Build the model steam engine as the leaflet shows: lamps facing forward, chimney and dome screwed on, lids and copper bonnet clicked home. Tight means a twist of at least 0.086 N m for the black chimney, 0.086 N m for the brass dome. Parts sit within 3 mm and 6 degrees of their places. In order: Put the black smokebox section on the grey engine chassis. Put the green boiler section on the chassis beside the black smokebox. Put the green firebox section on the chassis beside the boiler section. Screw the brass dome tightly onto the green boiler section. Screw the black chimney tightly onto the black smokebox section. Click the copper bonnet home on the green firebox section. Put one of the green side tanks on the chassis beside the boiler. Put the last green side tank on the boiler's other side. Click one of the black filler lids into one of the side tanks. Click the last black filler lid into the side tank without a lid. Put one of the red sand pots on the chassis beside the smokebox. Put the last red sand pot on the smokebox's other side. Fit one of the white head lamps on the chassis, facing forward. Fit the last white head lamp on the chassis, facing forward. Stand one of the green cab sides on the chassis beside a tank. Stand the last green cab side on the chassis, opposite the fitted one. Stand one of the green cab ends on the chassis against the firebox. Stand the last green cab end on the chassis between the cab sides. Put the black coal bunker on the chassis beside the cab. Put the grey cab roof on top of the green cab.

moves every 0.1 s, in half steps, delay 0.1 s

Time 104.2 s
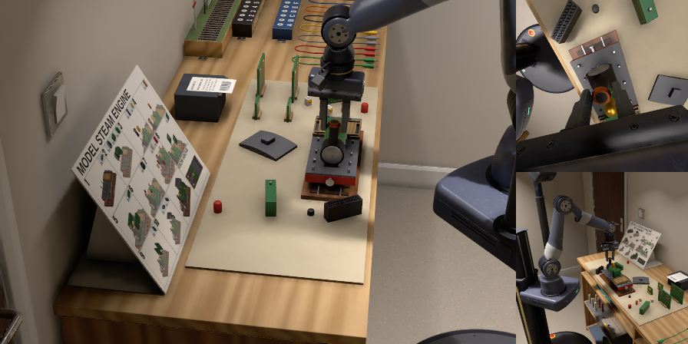C532 R538725653500600501401500512032e608620645

R502498502500390500500
R502498502500392500500
R502498502498390500500
R502500500498400500500
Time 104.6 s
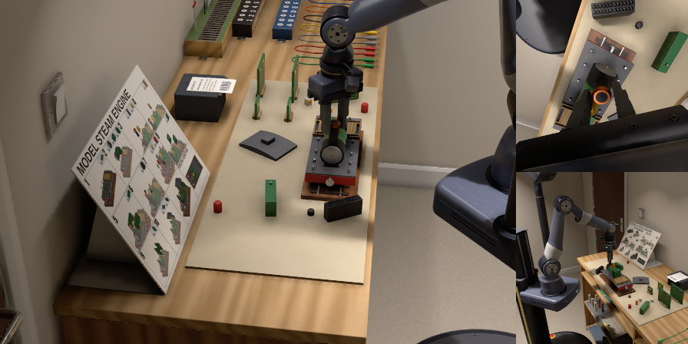C532 R538725653501600501424501435032e608620645

R502500500500436500500
R502498502500476500500
R502498502
R502498502500502502468
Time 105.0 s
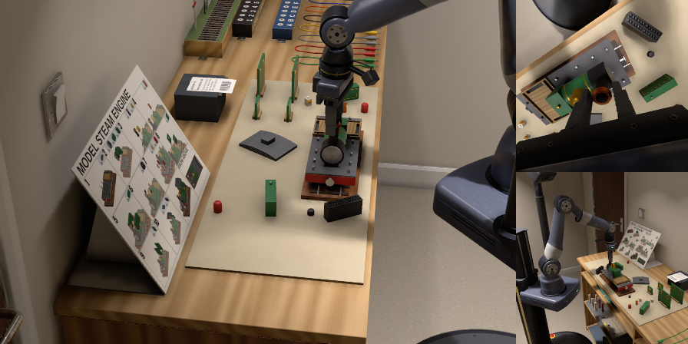C532 R538725653501600500464501407032e608620645

hold
R502500500500500500500
hold
hold
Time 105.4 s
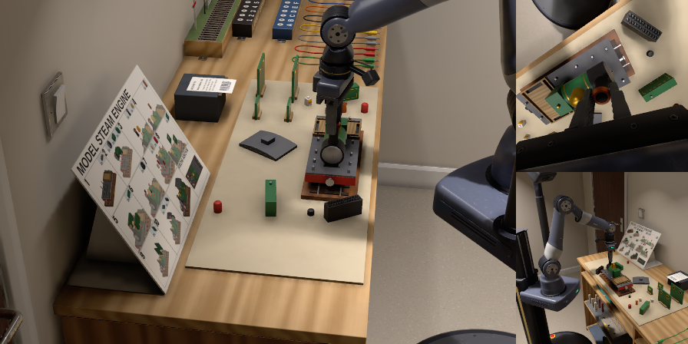C532 R538725652501600501463501407025e608620645

hold
R504500501500544500500
R504500501500586500500
R504500501500600500500
R502500502500604500500
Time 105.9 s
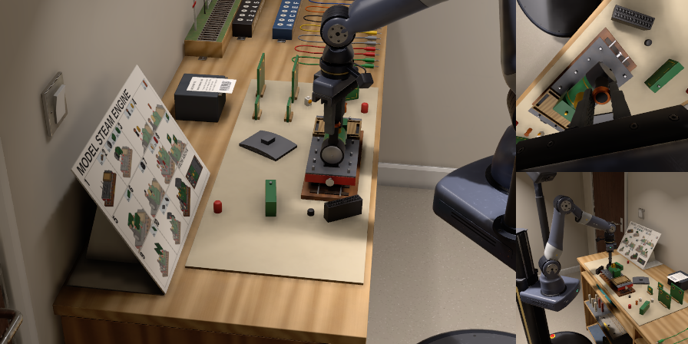C532 R538725653500600500429501429025e608620645

R502500502500604500500
R502500500500604500500
R502500500500602500500
R502500500500602500500
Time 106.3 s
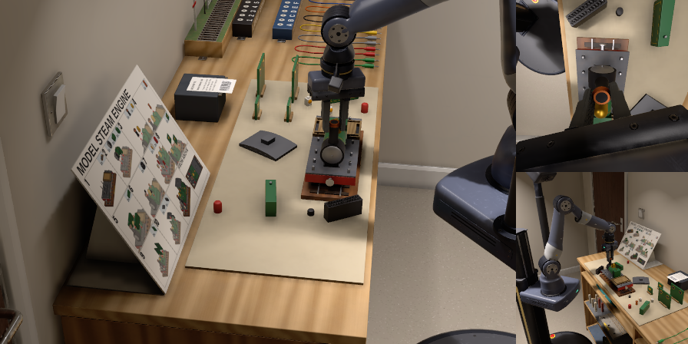C532 R538725653500600500400500500025e609620645

R500500500500602500500
R500500500500604500500
R500500500500604500500
R500500500500604500500
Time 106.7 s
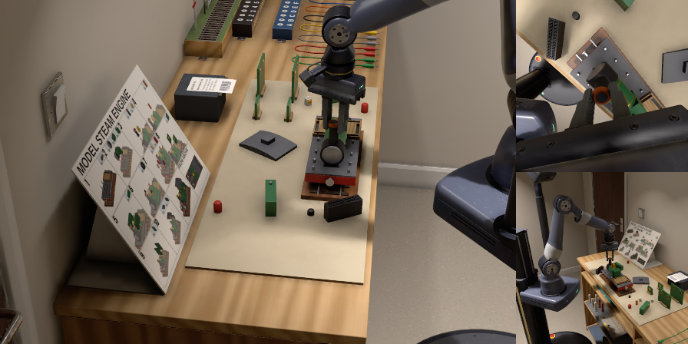C532 R539725653500600501429499570025e609620645

R500500502500602500500
R498500502500602500500
R498500502500604500500
R498500502500602500500
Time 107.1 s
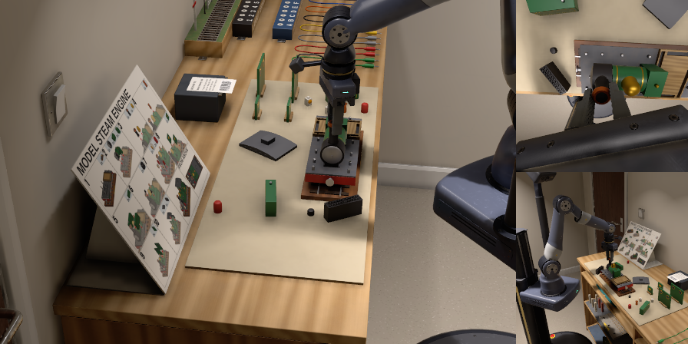C532 R539725652500600501490499599025e609620644

R498500502500602500500
R498500502500606500500
R499500504500604500500
R499500504500602500500
